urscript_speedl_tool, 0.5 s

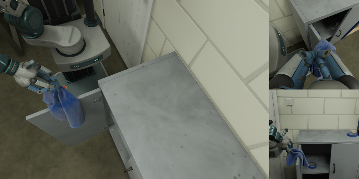R -295 735 368, 70 72 -2, -53 49 -69, 2, tips 0 -5 159, 11 0 160, 0 16 157, -14 0 157. Camera 767, 8 90 44, 100 -9 0

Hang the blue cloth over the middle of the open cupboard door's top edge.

speedl(in_tool([-0.001, 0.002, 0.002, 0.00, 0.00, 0.00]), a=5)
rq_move(255)
set_thumb([0.000, 0.000, 0.000])
set_index([0.000, 0.000, 0.000])
set_middle([0.000, 0.000, 0.000])
set_ring([0.000, 0.000, 0.000])
